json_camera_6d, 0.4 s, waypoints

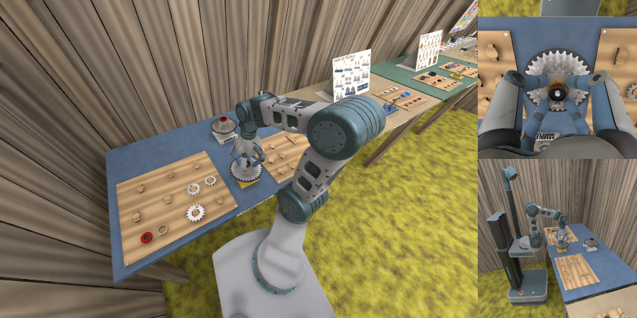R 34 14 722, 0 65 76, -96 -20 17, 49, tips 0 -34 157, 34 0 157, 0 34 158, -34 0 157. Base. Camera 673, 0 -65 -76
{"arm": {"position": [0.034, 0.014, 0.722], "rotation": [-0.265, 0.735, -0.625, -0.964, -0.203, 0.171], "gripper": 0.049, "thumb": [0.000, -0.034, 0.157], "index": [0.034, 0.000, 0.157], "middle": [0.000, 0.034, 0.158], "ring": [-0.034, 0.000, 0.157]}, "base": [0.000, 0.000, 0.000]}

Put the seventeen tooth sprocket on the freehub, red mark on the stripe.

{"arm": {"position": [0.033, 0.010, 0.715], "rotation": [-0.274, 0.733, -0.623, -0.962, -0.209, 0.176], "gripper": 0.069, "thumb": [0.000, -0.048, 0.157], "index": [0.049, 0.000, 0.157], "middle": [0.000, 0.048, 0.157], "ring": [-0.048, 0.000, 0.157]}, "base": [0.000, 0.000, 0.000]}
